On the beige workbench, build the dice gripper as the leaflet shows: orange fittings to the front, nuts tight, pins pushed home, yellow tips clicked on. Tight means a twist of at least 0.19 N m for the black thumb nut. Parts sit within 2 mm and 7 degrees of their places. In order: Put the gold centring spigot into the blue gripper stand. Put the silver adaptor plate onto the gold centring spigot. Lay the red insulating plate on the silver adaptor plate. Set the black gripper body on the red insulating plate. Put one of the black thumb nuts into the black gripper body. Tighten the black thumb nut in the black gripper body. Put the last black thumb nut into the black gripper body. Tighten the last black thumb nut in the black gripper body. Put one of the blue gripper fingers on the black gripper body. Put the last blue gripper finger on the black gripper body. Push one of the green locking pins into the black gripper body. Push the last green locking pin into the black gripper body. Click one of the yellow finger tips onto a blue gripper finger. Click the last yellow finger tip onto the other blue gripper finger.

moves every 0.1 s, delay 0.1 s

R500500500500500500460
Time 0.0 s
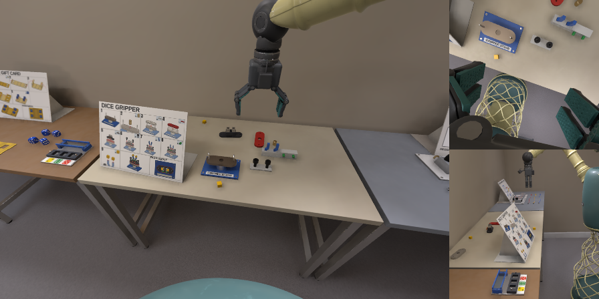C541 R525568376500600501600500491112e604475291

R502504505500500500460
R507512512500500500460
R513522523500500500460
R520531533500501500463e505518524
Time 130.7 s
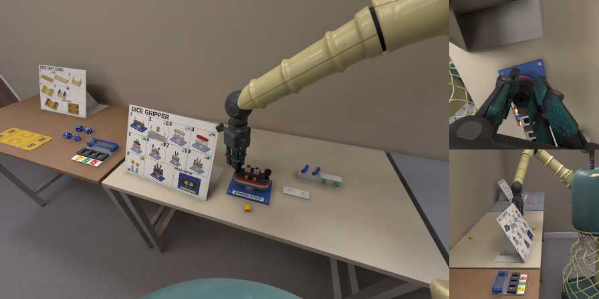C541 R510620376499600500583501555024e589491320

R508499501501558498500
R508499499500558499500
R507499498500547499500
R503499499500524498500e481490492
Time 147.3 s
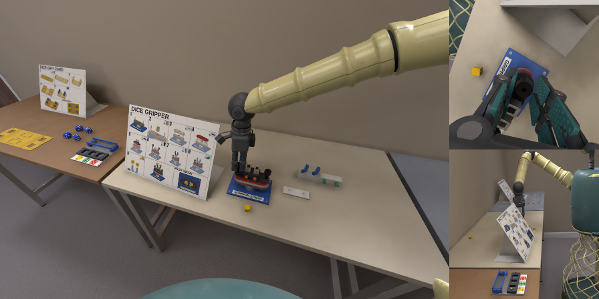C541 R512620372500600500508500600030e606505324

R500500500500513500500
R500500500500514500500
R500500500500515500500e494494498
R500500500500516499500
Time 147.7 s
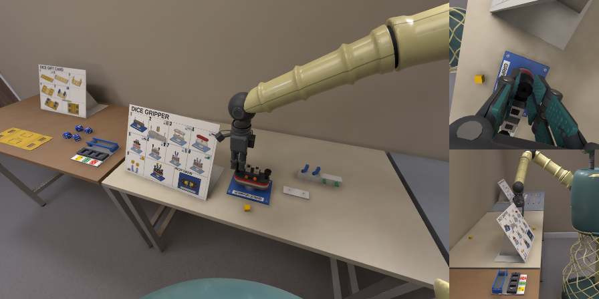C541 R512620372500600500527500596022e604502323

R500500500500516499492
R499500500500515500500e494494497
R499500500501513500500
hold
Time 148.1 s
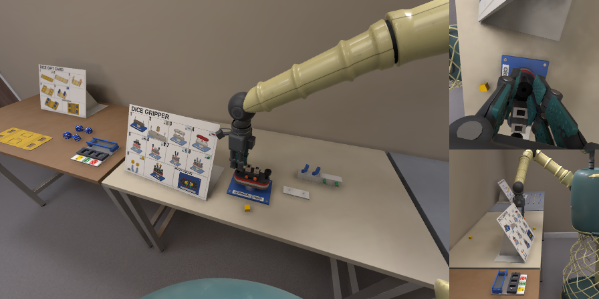C541 R512620372500600500548500588022e601499322

R499500500500502500500
hold
hold
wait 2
R499500500500500500510
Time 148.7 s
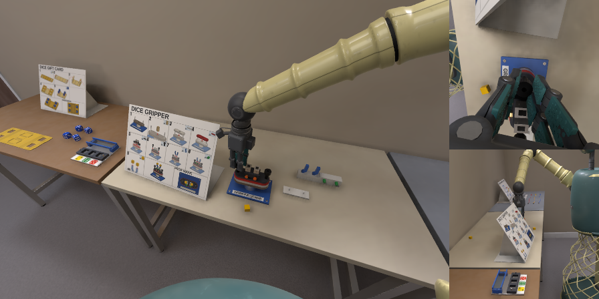C541 R512620372501600501551499586021e600498321

R499500500500500500508
hold
hold
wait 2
R500499500500492500500
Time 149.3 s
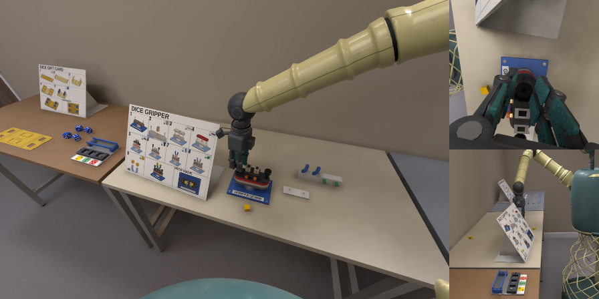C541 R512620372501600501551499586029e600498321

R500499500500476500500e513513506
R500500500500468500500
R501501501500473500500
R500501500500482500500
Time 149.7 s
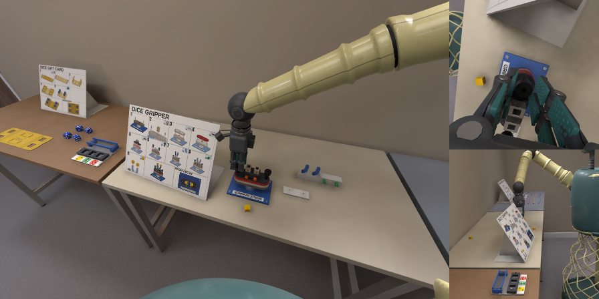C541 R512620372501600501519499598029e605503324

hold
hold
hold
R500499500500500500485
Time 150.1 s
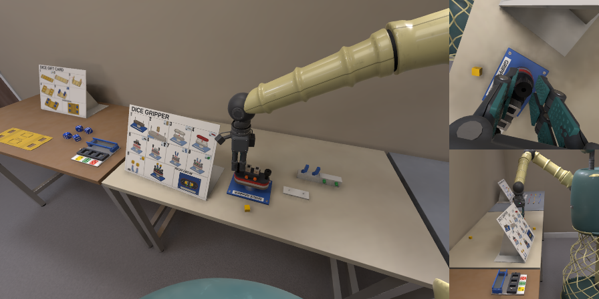C541 R512620372501600501508499600029e606504324

R500499499500501500500
R500499499500506500500e500500499
R500499500500512500500
R500499500500516500500
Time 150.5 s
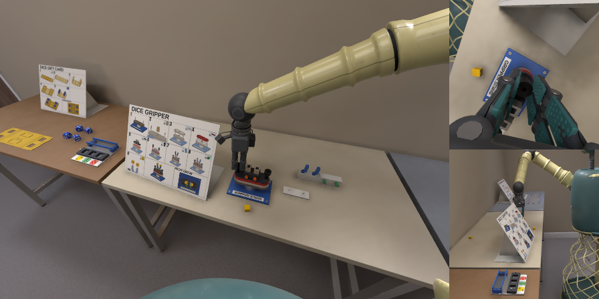C541 R512620372501600501511499599021e606504324

R500499500500516500492
R500499500500512500500
R500499500500508500500
R500499500500506500500
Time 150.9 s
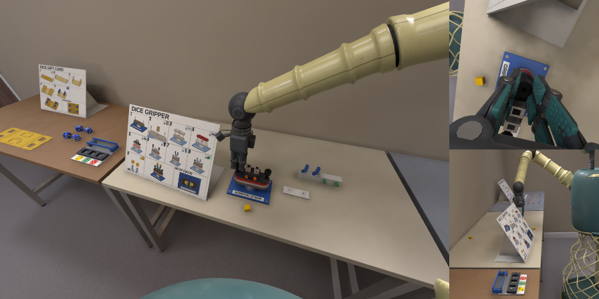C541 R512620372500600500530500595021e604501323

R500499500500506499500
R500499500500507499500e498498500
R500499500500507500500
R500499500500506500500
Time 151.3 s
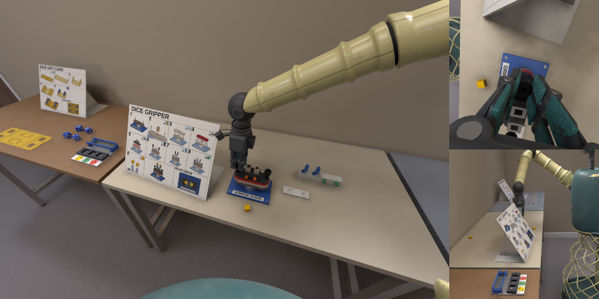C541 R512620372501600500538499593021e603500322

R500499500500506500500
R500499500500506500500
R500499500500507500500
R500499500500507500500
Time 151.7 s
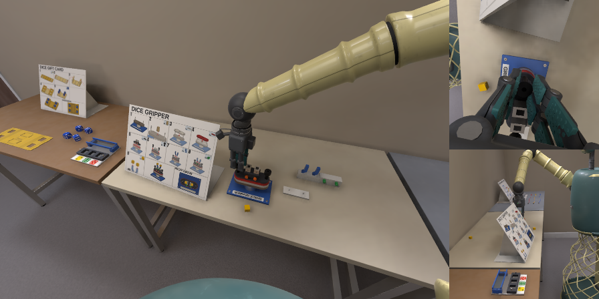C541 R512620372500600500544500590021e602500322

R500499500500506500500
hold
hold
hold
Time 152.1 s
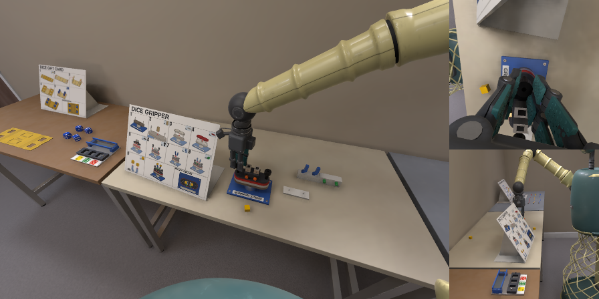C541 R512620372500600500549500587021e602499322

R500499500500502500500
R500499500500502500510
hold
hold
hold
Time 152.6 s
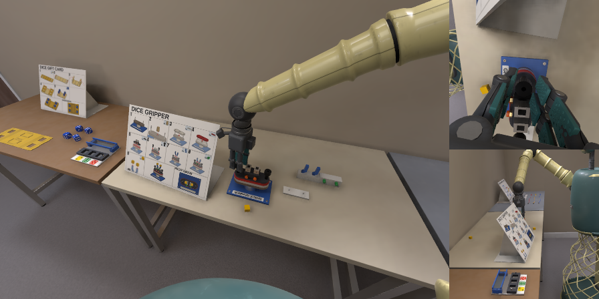C541 R512620372500600500551500586031e601498322

R499496500
R499489500
R506484501500501500500
R518483503500503500500e517496487
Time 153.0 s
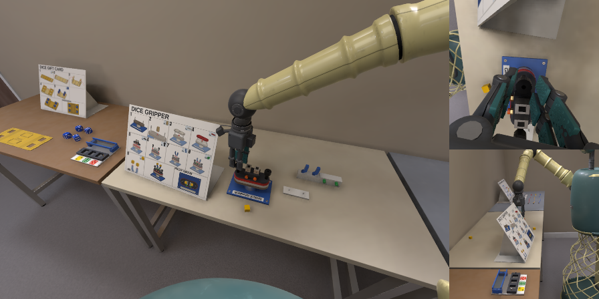C541 R513616372500600500551500586031e603497319

R534487506500510500500e525498482
R550495509500521500500e529498478
R560500512500531500500e530497476
R563503513500537499500e527496476
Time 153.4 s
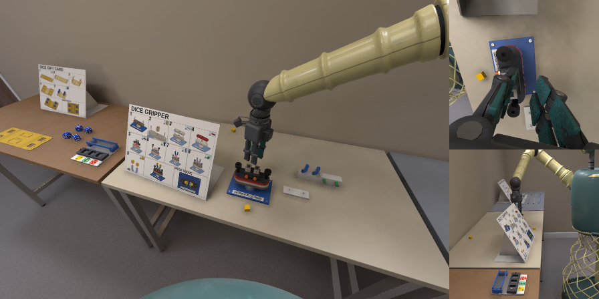C541 R530612375500600500569500572031e612496313

R564505513499539499500e522496477
R564506512499540499500e520496478
R564505512500540499500e518497480
R564506513500540499500e515498483
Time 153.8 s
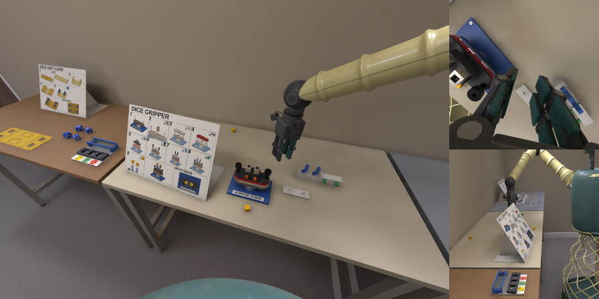C541 R558614381499600500598501521031e623495303

R560510513500535499500e512500488
R553516511500527499500e510504494
R540521508500518499500e507507500
R523524505500509499500e504509507
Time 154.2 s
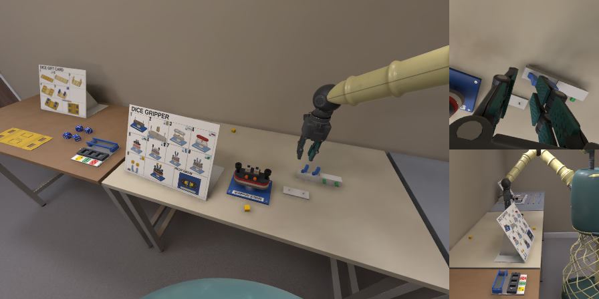C541 R583620386499600500597501474031e630496297

R510520502e500507508
R503510501e498503505
R499501500501500499500e499500501
Re499499500
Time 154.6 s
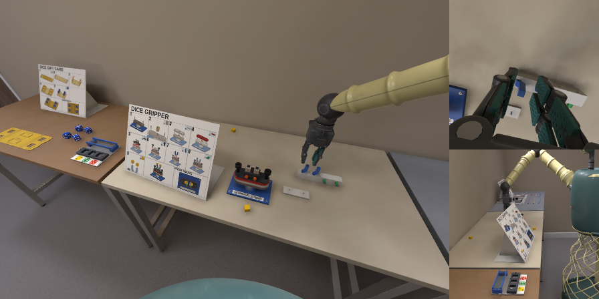C541 R587627387500600500595500470031e631499299

hold
R500504500
R500510498
R500515497
